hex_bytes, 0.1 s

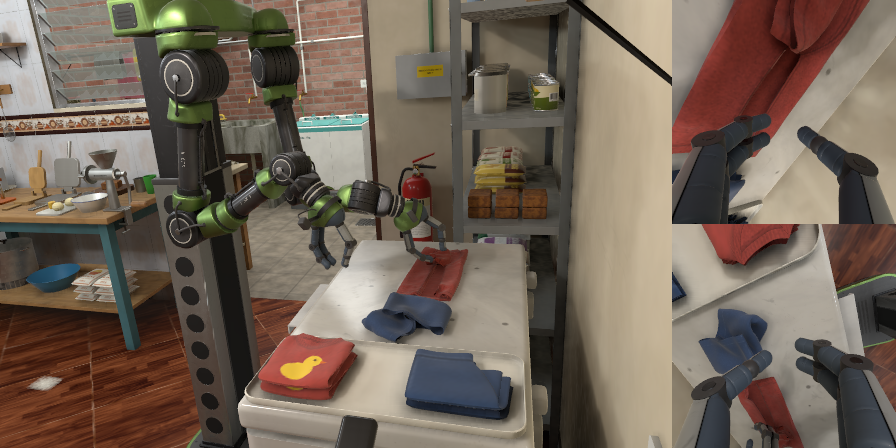R -37 446 1118, 13 99 -6, -82 14 55, 25, tips 0 -22 145, 12 20 147, -12 20 146. L 216 511 1293, 51 85 -14, 85 -48 20, 29, tips 0 23 145, 12 -22 146, -12 -22 147. Base. Camera 598, -3 30 95, 100 9 0

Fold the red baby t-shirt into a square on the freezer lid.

800800800800800800CEC8008008008008008008008008007D27D57F8866831755C67800800800800800800800800800800800800
